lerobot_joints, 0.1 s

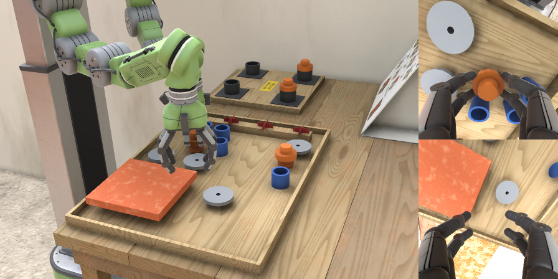R joints 25 28 52 34 118 151 66, 569 -433 953, 1 0 -100, 90 44 1, 61, tips 19 -38 147, 18 38 147, -18 38 147, -18 -38 147. L joints -43 16 36 61 120 148 94, 437 -142 850, 0 0 -100, -35 93 0, 44, tips 19 30 147, 18 -30 146, -18 -30 146, -18 30 146. Torso joints 666. Base. Camera 1041 -1303 1515, -39 80 -46, 91 41 -5
{"right_j1.pos": 25.4, "right_j2.pos": 28.5, "right_j3.pos": 51.6, "right_j4.pos": 33.8, "right_j5.pos": 117.7, "right_j6.pos": 150.7, "right_j7.pos": 66.1, "right_grip.pos": 48, "right_thumb_x.pos": 18.7, "right_thumb_y.pos": -38.0, "right_thumb_z.pos": 147.0, "right_index_x.pos": 18.4, "right_index_y.pos": 38.5, "right_index_z.pos": 146.7, "right_middle_x.pos": -18.4, "right_middle_y.pos": 38.2, "right_middle_z.pos": 146.5, "right_ring_x.pos": -18.4, "right_ring_y.pos": -38.0, "right_ring_z.pos": 146.6, "left_j1.pos": -43.1, "left_j2.pos": 15.7, "left_j3.pos": 36.0, "left_j4.pos": 61.0, "left_j5.pos": 119.7, "left_j6.pos": 148.2, "left_j7.pos": 93.6, "left_grip.pos": 35, "left_thumb_x.pos": 18.7, "left_thumb_y.pos": 30.3, "left_thumb_z.pos": 146.7, "left_index_x.pos": 18.4, "left_index_y.pos": -29.6, "left_index_z.pos": 146.5, "left_middle_x.pos": -18.4, "left_middle_y.pos": -30.1, "left_middle_z.pos": 146.5, "left_ring_x.pos": -18.4, "left_ring_y.pos": 30.2, "left_ring_z.pos": 146.4, "t1.pos": 666.1, "forward.pos": 0.0, "left.pos": 0.0, "turn_left.pos": 0.0}

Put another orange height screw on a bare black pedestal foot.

{"right_j1.pos": 25.4, "right_j2.pos": 28.7, "right_j3.pos": 51.8, "right_j4.pos": 33.5, "right_j5.pos": 117.5, "right_j6.pos": 150.9, "right_j7.pos": 65.9, "right_grip.pos": 48, "right_thumb_x.pos": 18.7, "right_thumb_y.pos": -38.1, "right_thumb_z.pos": 147.0, "right_index_x.pos": 18.4, "right_index_y.pos": 39.3, "right_index_z.pos": 146.6, "right_middle_x.pos": -18.4, "right_middle_y.pos": 38.1, "right_middle_z.pos": 146.6, "right_ring_x.pos": -18.4, "right_ring_y.pos": -38.3, "right_ring_z.pos": 146.6, "left_j1.pos": -43.1, "left_j2.pos": 14.9, "left_j3.pos": 40.4, "left_j4.pos": 59.1, "left_j5.pos": 116.1, "left_j6.pos": 152.4, "left_j7.pos": 90.0, "left_grip.pos": 20, "left_thumb_x.pos": 18.7, "left_thumb_y.pos": 6.3, "left_thumb_z.pos": 137.7, "left_index_x.pos": 18.4, "left_index_y.pos": 3.4, "left_index_z.pos": 133.5, "left_middle_x.pos": -18.4, "left_middle_y.pos": 2.9, "left_middle_z.pos": 133.5, "left_ring_x.pos": -18.4, "left_ring_y.pos": -2.8, "left_ring_z.pos": 133.4, "t1.pos": 666.1, "forward.pos": -0.1, "left.pos": 0.1, "turn_left.pos": 0.0}
